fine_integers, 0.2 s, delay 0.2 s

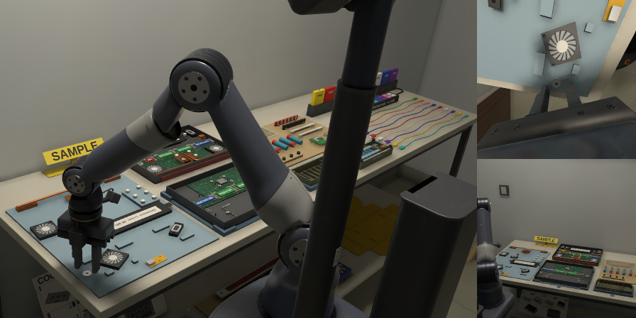R 462 244 34, 0 -1 -100, -87 -50 1, 32. Base. Camera -409 768 809, 59 -67 -44, -71 -70 10
46157,24352,3356,27141,-15692,-16,3159,0,0,0

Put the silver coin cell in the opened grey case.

46114,24398,1815,27498,-15171,21,1059,2,2,2
